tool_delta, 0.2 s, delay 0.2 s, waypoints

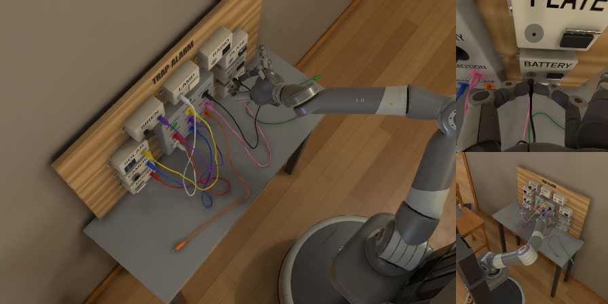R 68 1319 794, -65 53 54, 64 0 77, 5, tips 0 -17 159, 30 126 155, 0 12 161, -30 126 155. Base. Camera 1490, 2 92 38, 100 -3 0

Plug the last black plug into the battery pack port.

R501500502498509500495t500509494i500500500m500485491r500500500 B500500500
